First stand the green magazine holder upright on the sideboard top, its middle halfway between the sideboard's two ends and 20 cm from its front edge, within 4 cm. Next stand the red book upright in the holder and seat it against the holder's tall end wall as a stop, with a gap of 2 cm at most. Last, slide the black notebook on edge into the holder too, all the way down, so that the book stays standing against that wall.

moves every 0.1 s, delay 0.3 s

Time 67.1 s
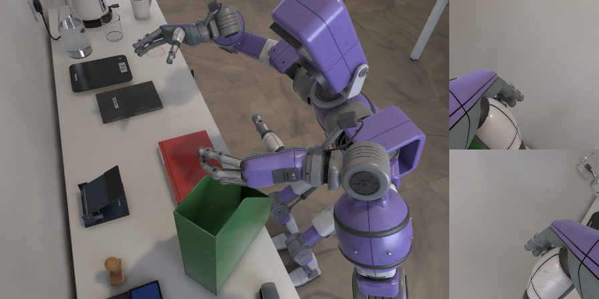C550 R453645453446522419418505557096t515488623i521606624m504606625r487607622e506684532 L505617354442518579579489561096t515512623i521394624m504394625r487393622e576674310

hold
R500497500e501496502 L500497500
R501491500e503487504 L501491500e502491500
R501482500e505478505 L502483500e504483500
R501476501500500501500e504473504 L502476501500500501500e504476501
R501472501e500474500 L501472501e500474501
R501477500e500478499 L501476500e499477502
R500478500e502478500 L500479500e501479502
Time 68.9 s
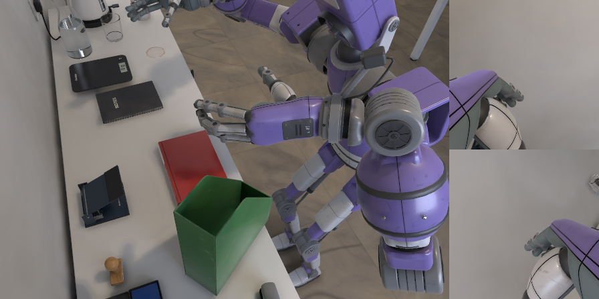C550 R454618453446521419418505556096t515488623i521606624m504606625r487607622e511654535 L505590354442518579579489561096t515512623i521394624m504394625r487393622e581647312

hold
R499498502496498498500 L501501500497501500500t500497501i500503501m500504500r500504500
R497498503490496496500 L501504500494502501500t500491501i500509501m500509500r500510500
R495497505484494493500 L502507500491503501500t500488501i500511501m500512500r500512500
R493498508480493490500 L503509500488505501500t500488500i500512500m500512500r500512500
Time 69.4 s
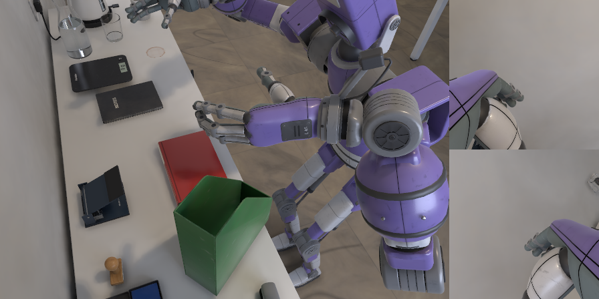C550 R453619453447521418417507556096t515488623i521606624m504606625r487607622e512654536 L505591354442520579579490560096t515512623i521395624m504395625r487394622e581647312

R490499511475491488500 L504512500485506502500t500489500i500511500m500512500r500512500
R488501513473490486500e514519505 L504514500483507503500t500488500i500511500m500512500r500512500
R486503516471490485500e508529497 L505516500480508503500t500487500i500511500m500512500r500512500
R485504517471490484500e504533491 L504517500479508502500t500496500i500501500m500501500r500505500
R484506518471490483500 L505518500478509502500t501484498i500508499m500504499r500504500
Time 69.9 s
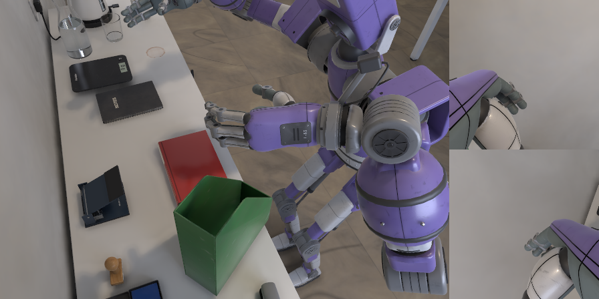C550 R449618457461496408416541534096t515488623i521606624m504606625r487607622e519659540 L506597354448536578584505554065t515493624i521414626m504413625r488414622e583649312

R483506518471490484500 L506517501478509503500t500498500i500504500m500504500r500503500
R482510516472491484500 L505518501479509503500t500498500m500505500
R482510514471492485500 L505518501479508503500t500493499i500505500m500503500
R482512511471492485500 L505518501478508503500t500501500i500501500m500501500
R482513508470493484500 L506518501478509502500i500499500
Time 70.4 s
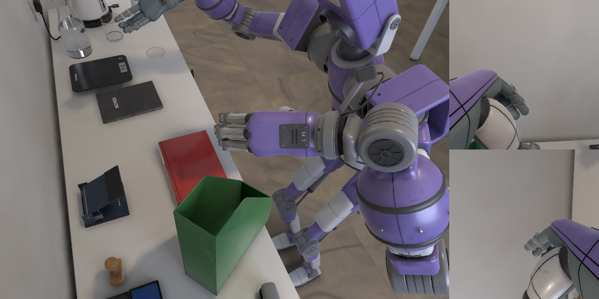C550 R442619465470463412429570494096t515488623i521606624m504606625r487607622e520672536 L509607354457560567590524536044t516481624i521423625m504421625r488421622e585649311

R483513504471495483500 L506518502478509502500
R484515502471495481500e497523476 L506519502478509503500
R485516500472495481500 L506519502478509503500
R486515500473495481500 L506519502479508503500
R487516500472495481500 L506519502478508503500t500501500
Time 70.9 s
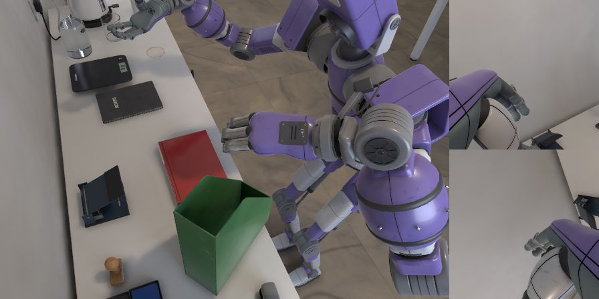C550 R432624470463432437455573448096t515488623i521606624m504606625r487607622e519685525 L512617354463581545592537509045t515483624i521423625m504423625r488422622e587650311

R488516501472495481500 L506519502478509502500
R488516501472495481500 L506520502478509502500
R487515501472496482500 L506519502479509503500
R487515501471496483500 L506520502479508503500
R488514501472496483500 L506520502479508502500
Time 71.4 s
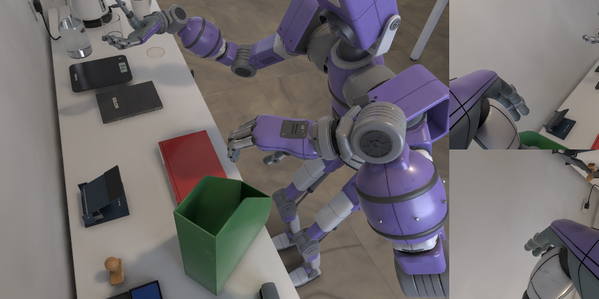C550 R424633472439426472487544411096t515488623i521606624m504606625r487607622e520696512 L515629354464592513589539476046t515484624i521423625m504423625r488422622e590652311

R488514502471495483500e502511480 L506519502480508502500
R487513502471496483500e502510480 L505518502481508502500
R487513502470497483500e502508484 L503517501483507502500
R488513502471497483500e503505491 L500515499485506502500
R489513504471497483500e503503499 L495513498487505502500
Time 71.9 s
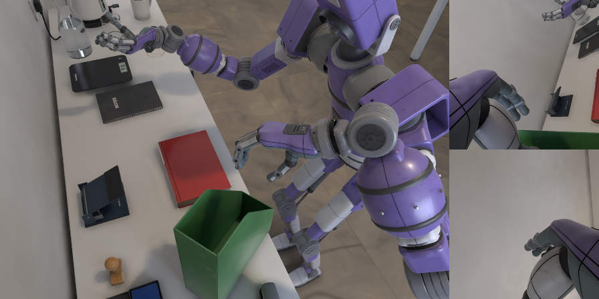C550 R416641474418443502501494400096t515488623i521606624m504606625r487607622e521703502 L518639354459590484582528450046t515484624i521423625m504423625r488422622e595653311

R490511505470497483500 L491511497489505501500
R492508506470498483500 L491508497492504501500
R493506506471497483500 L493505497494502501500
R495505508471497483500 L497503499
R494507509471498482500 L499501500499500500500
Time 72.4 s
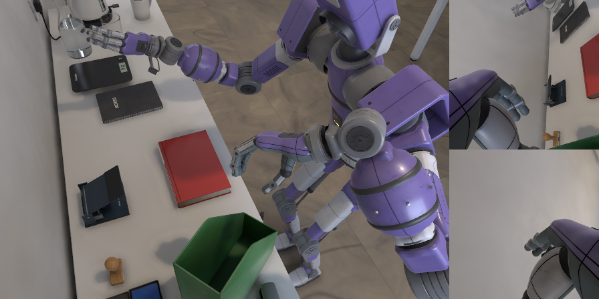C550 R410649476404479519496444417096t515488623i521606624m504606625r487607622e522702505 L516645352455584468576518438046t515484624i521423625m504423625r488422622e596655311

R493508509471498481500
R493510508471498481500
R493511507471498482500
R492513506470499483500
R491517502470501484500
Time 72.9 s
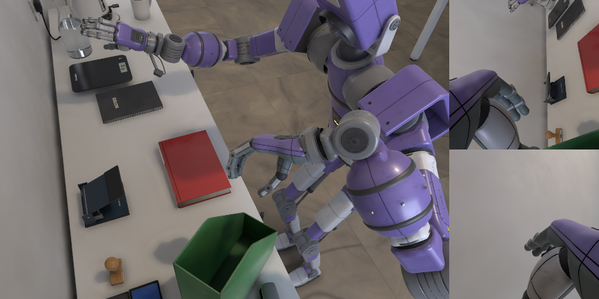C550 R406654480403521515475415454096t515488623i521606624m504606625r487607622e519688523 L515646351455582466576516437046t515484624i521423625m504423625r488422622e595655311

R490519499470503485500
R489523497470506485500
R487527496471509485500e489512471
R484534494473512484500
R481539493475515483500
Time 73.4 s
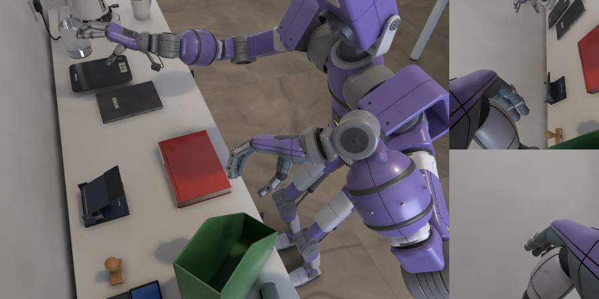C550 R402665481415552497448415503096t515488623i521606624m504606625r487607622e515689517 L515646351455582466576516437046t515484624i521423625m504423625r488422622e595655311

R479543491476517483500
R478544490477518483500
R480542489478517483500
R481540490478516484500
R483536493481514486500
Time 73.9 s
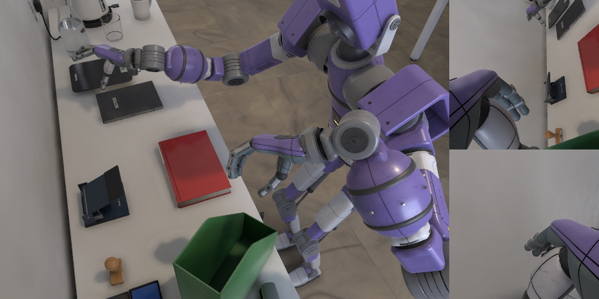C550 R394684477431571489434443549096t515488623i521606624m504606625r487607622e509694499 L515646351455582466576516437046t515484624i521423625m504423625r488422622e595655311

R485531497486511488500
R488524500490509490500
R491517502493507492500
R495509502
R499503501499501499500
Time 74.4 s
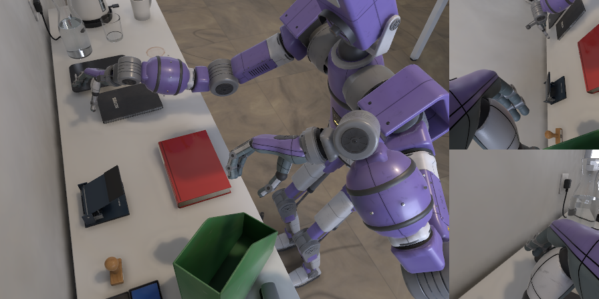C550 R385703472447582478439482577096t515488623i521606624m504606625r487607622e499686479 L515646351455582466576516437046t515484624i521423625m504423625r488422622e595655311

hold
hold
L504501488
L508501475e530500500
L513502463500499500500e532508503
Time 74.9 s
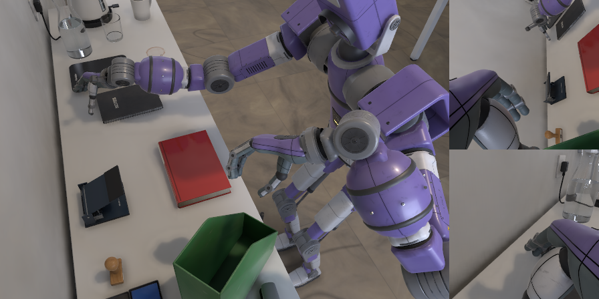C550 R384707473451584476442489581096t515488623i521606624m504606625r487607622e496681476 L515646351455582466576516437046t515484624i521423625m504423625r488422622e595655311

R500499500 L514502459500498500500e524518505
L512503463e514520506
L508502473499499500500
L505501485
hold
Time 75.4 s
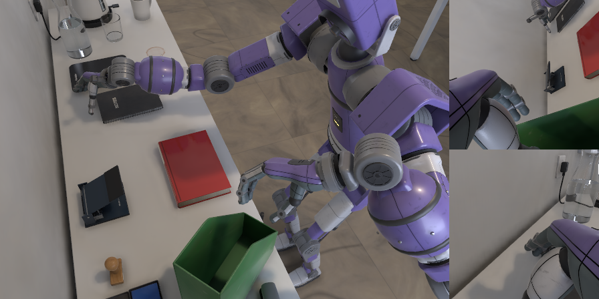C550 R384707473451584476442489581096t515488623i521606624m504606625r487607622e496681477 L520647336455582466577517438046t515484624i521423625m504423625r488422622e607658312

L500500499
hold
R500503500 L499501499t500497500i500503500m500502500r500503500
R499514499500499500500 L496508493502501499500t500495500i500505500m500505500r500505500
R499525499 L491517485505502498500i500505500r500505500
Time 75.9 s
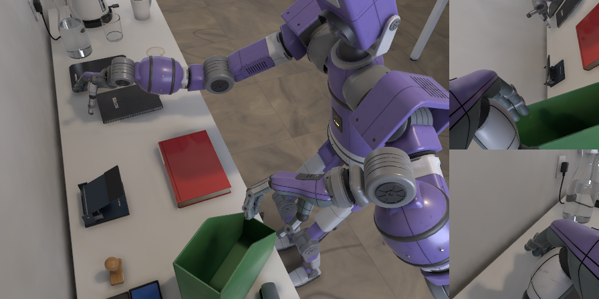C550 R384707473451584476442489581096t515488623i521606624m504606625r487607622e496681476 L522647330455582465577516438046t515484624i521423625m504423625r488422622e608663314

R506528500500498500500 L487525478507503497500t500496500i500505500m500505500r500505500
R515522502500497500500 L485528475507503497500t500497500i500505500m500505500r500505500
R527513504500494500500e525532521 L487525477506503497500t500497500i500505500m500505500r500505500
R535504505500491500500 L490519483505502498500t500497500i500505500m500505500r500505500
R539501505500489500500 L495510491t500496500i500505500m500505500r500505500
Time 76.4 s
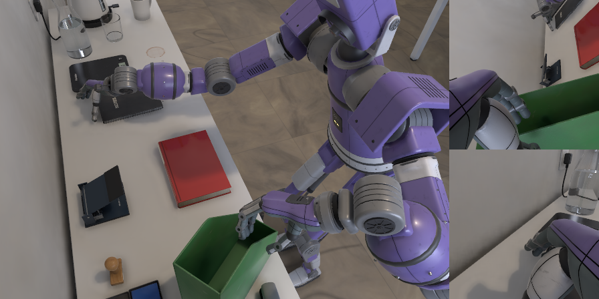C550 R386717473452584475440489579096t515488623i521606624m504606625r487607622e499687478 L517656322457586474575519437034t515478624i521430625m504430625r488430622e607669316

R539501505500489500500 Li500505500m500505500r500505500
R539500506500489500500t497499500 Lt500496500i500505500m500505500r500505500
R540500508500489499500 Lt499496500i500506500m500505500r500505500
R539500509500488499500 L500500500t499496500i500506500m500505500r500505500
R538501511500488500500t497499499 Lt500496500i500506500m500505500r500505500
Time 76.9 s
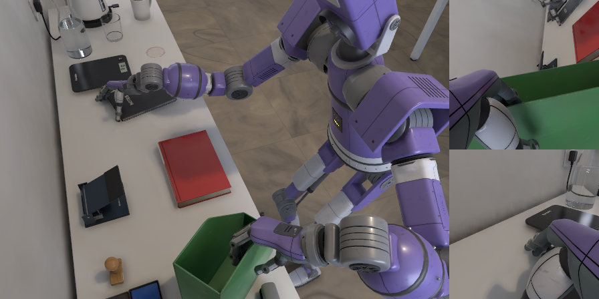C550 R403718475455584468429488569096t517488623i521606624m504606625r488607622e512699489 L515662318458588479574521436022t516474624i521437626m504437625r488437622e606671316

R536501512500489500500 Lt500496500i500506500m500505500r500505500
R537501514500489499500 Lt500496500i500506500m500505500r500505500
R537501515500489499500e533498536 Lt500495500i500502499m500505500r500505500
R535501516500489500500t497498499e533494535 Lt500495500i500500499m500505500r500504500
R532501515500490500500 Lt500495500m500503500
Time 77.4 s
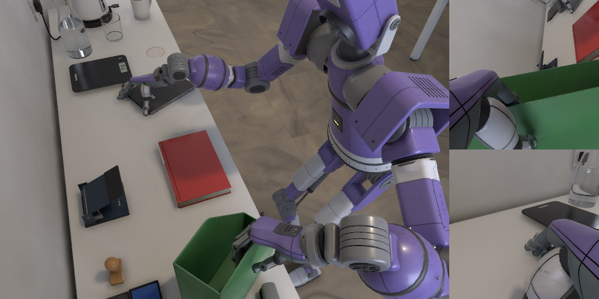C550 R423718480463584460416488553096t516489623i521606624m504606625r488607622e529706505 L515662318458588479574520436009t515468624i521445626m504444625r488444622e606671316

R527501514500492500500 Lt500495500m500501500
R515501509t497499499 Lt501490497i500506498m500503498r500505499
R505501504500498500500 Lt502479491i499512495m500507496r501504498
Rt496500500 Lt504471485i499517492m501510494r501506497
Rt497502500 Li498515493r501506497
